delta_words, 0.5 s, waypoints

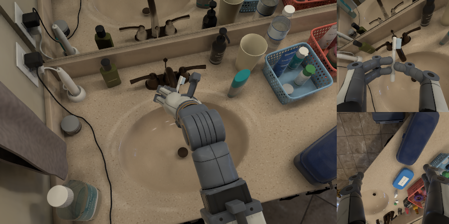R 626 606 209, 0 100 0, -85 0 53, 126, tips 0 -75 146, 12 74 147, -12 74 147. L 10 658 311, -19 75 64, 92 36 -14, 1, tips 0 10 129, 12 -8 130, -12 -9 130. Camera 859, -1 93 37, 100 1 0

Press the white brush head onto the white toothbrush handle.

R right 0 L left 139 up 34 away 18 tipaway 29 ccw 20 tipright 1 close 1t500485490i500513491m500514492
